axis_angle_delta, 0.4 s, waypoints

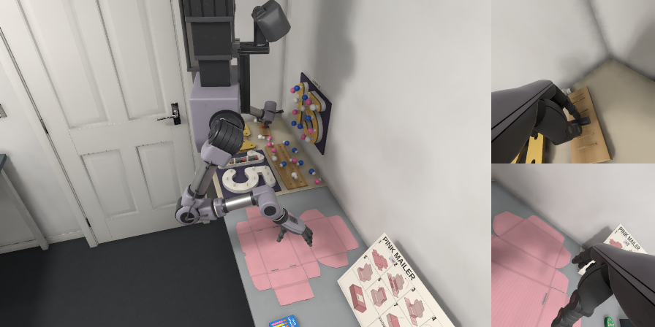R 295 -303 964, 1 -11 -99, 100 8 0, 96, tips 15 -12 123, 26 105 124, 5 106 125, -16 106 122, -40 102 103. L 217 717 846, -2 1 -100, 32 -95 -1, 2, tips 14 -33 124, 21 -56 126, 5 -45 65, -12 -42 58, -28 -40 52. Base. Camera 129 -1194 2082, -2 78 -63, 100 1 -2

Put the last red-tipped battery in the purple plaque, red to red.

right position: 0.0 0.0 0.0; thumb: 0.0 0.0 0.0
left position: 1.9 -9.7 3.7; rotation: 0.03 0.05 -1.00 25.5; gripper: 0.0; thumb: 0.1 -0.8 -0.3; index: -0.1 0.7 -0.2; middle: 0.0 0.0 0.0; ring: 0.0 0.0 0.0; little: 0.0 0.1 0.0
base: 0.0 0.0 0.0
